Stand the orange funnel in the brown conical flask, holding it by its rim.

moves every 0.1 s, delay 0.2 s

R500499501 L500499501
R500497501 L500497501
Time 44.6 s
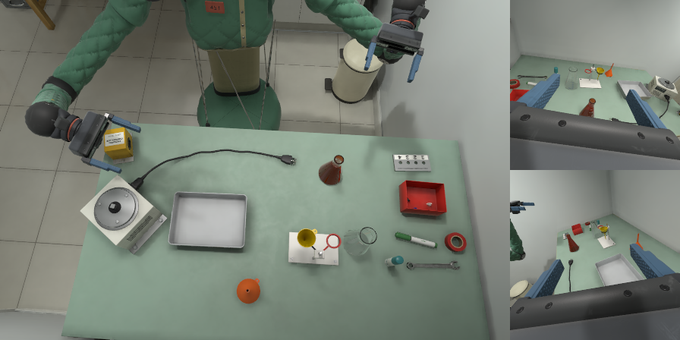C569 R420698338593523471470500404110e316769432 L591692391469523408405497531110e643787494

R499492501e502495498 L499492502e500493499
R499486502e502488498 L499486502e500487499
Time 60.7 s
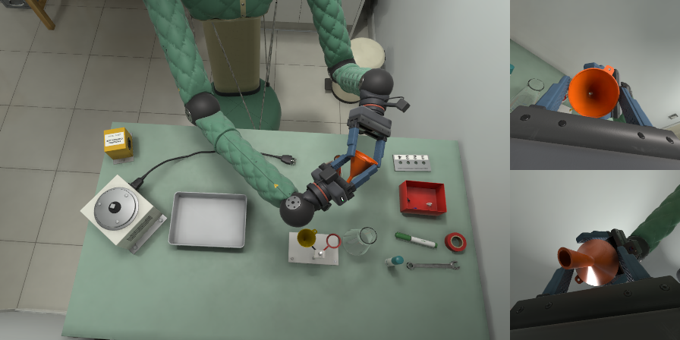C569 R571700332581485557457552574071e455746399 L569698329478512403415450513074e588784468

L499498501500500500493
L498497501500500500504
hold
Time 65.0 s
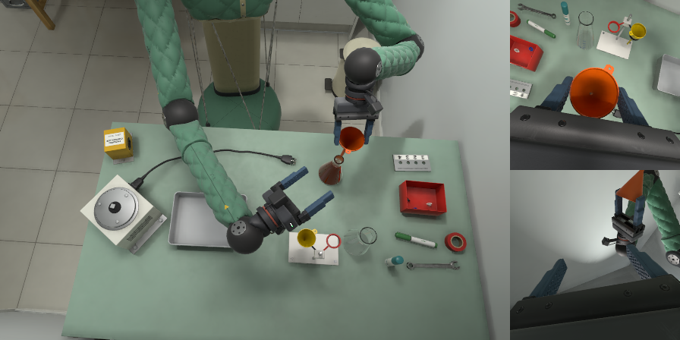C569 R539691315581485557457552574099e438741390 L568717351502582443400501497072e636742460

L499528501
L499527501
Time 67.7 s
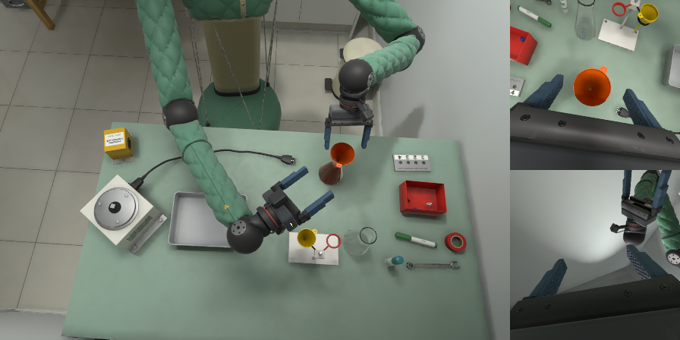C569 R539691315581485557457552574099e438741390 L568728355502582443400501498100e638744469

L499462515e519466491
L499471512e516469494
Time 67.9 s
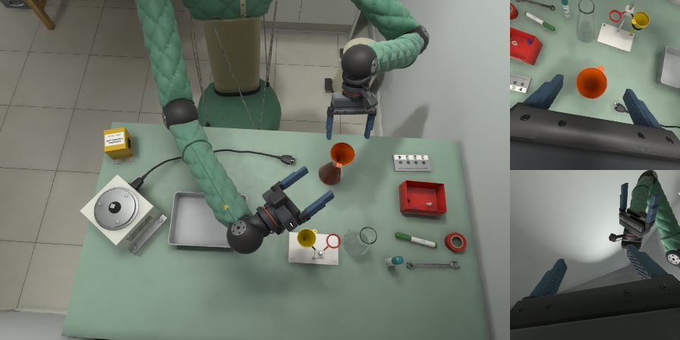C569 R539691315581485557457552574099e438740390 L567719359502582443400501498100e640740466

L499480508e513476497
L498491504e506489499
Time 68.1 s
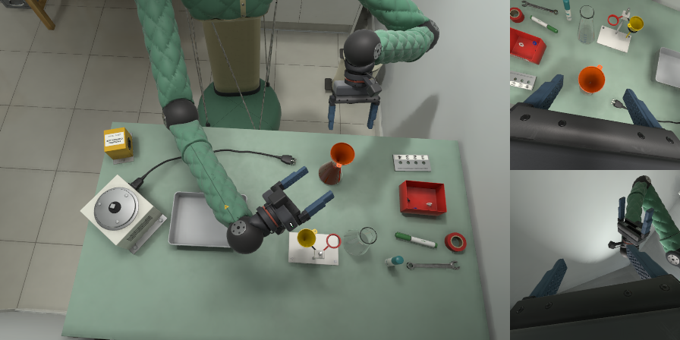C569 R539691315581485557457552574099e438741390 L567711362502582443400501498100e645732464

L498497502e500499499
hold
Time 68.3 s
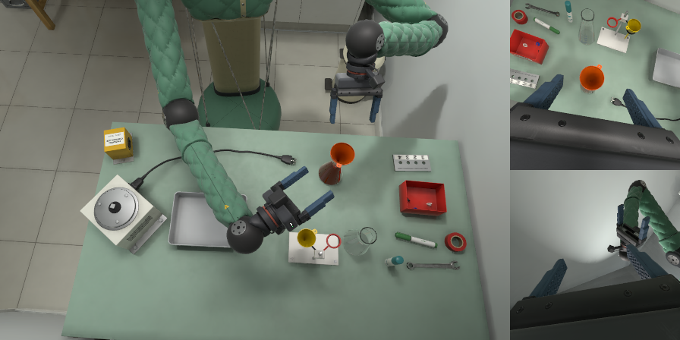C569 R539691315581485557457552574099e438741390 L567707363502582443400501498100e648726464

hold
hold
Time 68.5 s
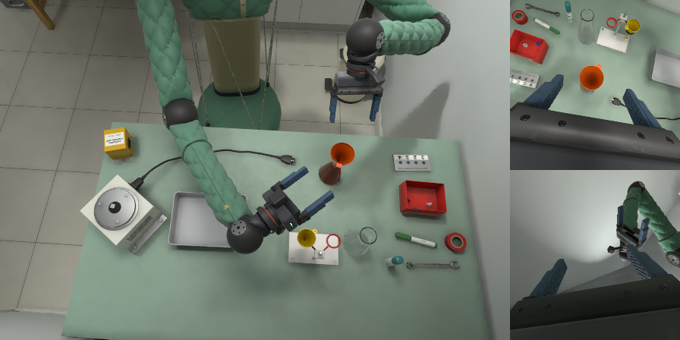C569 R539691315581485557457552574099e438740390 L567706364502582443400501498100e648725464

hold
hold
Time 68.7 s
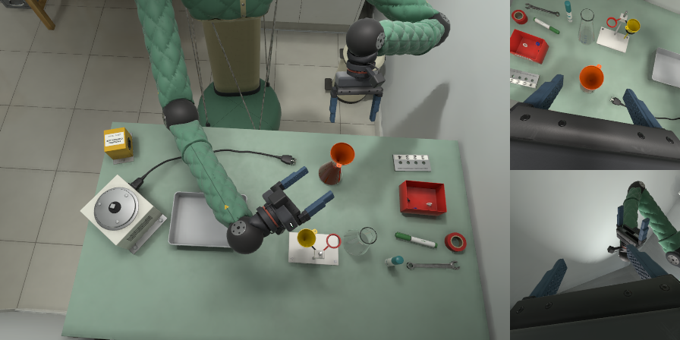C569 R539691315581485557457552574099e438741390 L567706364502582443400501498100e648725464

hold
hold
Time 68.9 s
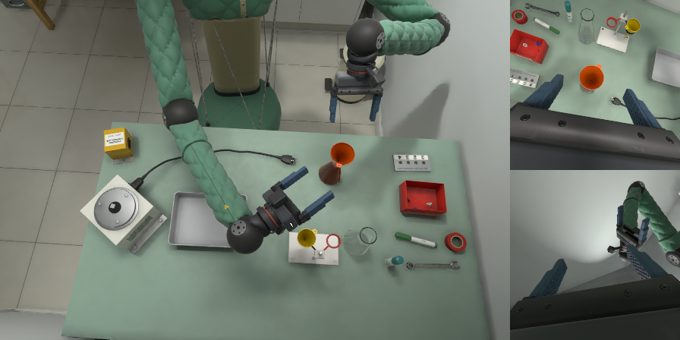C569 R539691315581485557457552574099e438741390 L567706364502582443400501498100e648725464

hold
hold
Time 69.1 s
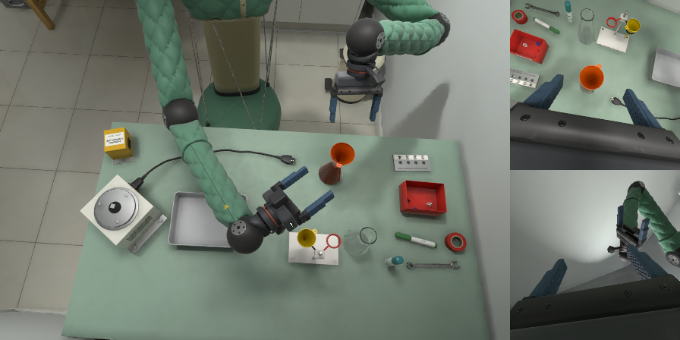C569 R539691315581485557457552574099e438741390 L567706364502582443400501498100e648725464

hold
hold
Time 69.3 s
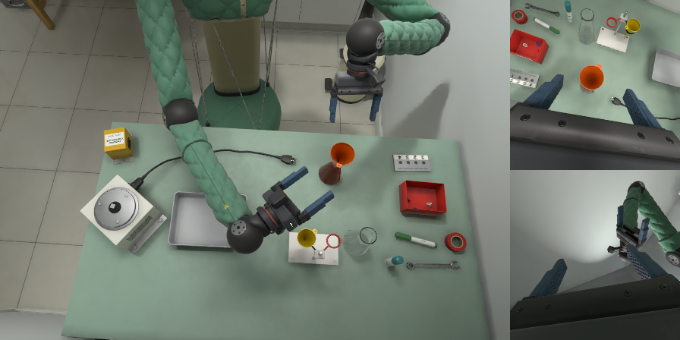C569 R539691315581485557457552574099e438741390 L567706364502582443400501498100e648725464

done
